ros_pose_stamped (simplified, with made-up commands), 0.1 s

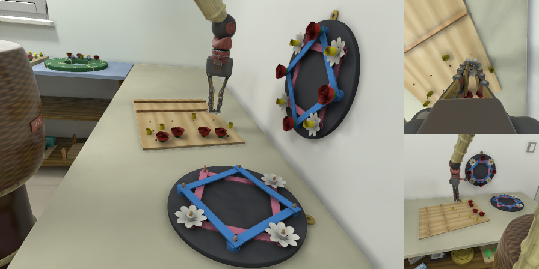R 729 228 860, 1 0 -100, 96 -27 1, 14. Base. Camera 513 -656 1161, 18 89 -42, 98 -15 10
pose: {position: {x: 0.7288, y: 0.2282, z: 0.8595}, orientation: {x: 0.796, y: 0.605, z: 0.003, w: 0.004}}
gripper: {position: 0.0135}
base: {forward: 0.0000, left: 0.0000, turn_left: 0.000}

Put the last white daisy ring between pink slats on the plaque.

pose: {position: {x: 0.7153, y: 0.1746, z: 0.8678}, orientation: {x: 0.814, y: 0.581, z: 0.001, w: 0.000}}
gripper: {position: 0.0120}
base: {forward: -0.0001, left: 0.0000, turn_left: 0.000}
